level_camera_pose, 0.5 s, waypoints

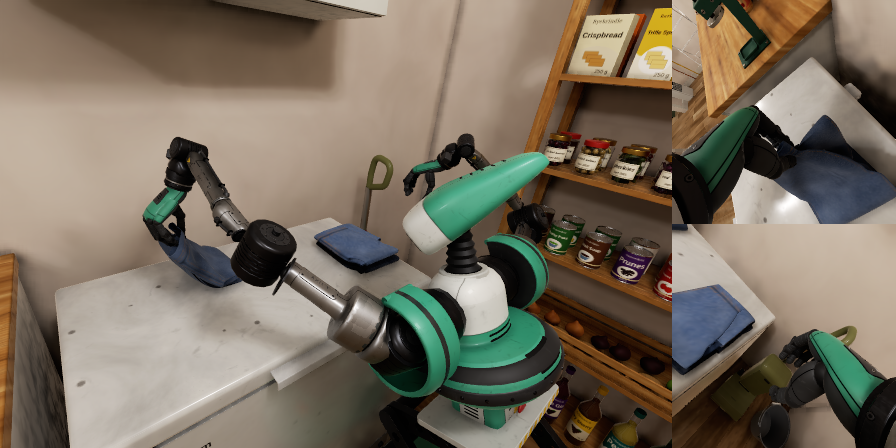R 306 379 1057, -4 100 5, -81 -6 58, 46, tips 14 16 124, 21 77 126, 4 78 126, -12 78 122, -27 80 109. L -370 419 718, 18 97 13, 76 -22 61, 7, tips 15 -26 125, 21 -48 125, 5 -48 126, -13 -47 122, -27 -49 109. Base. Camera 1420, 3 44 90, 100 -8 0
R576595514496600505419494558046t500500500i500500500m500500500r500500500l500500500 L408605429518597513576478561007t500500500i500500500m500500500r500500500l500500500 B500500500

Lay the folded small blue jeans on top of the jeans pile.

R577595514495600505419493559046t500499500i500501499 L415595434515598510578482561000t503474492i499512495m500507496r500500499l499499500
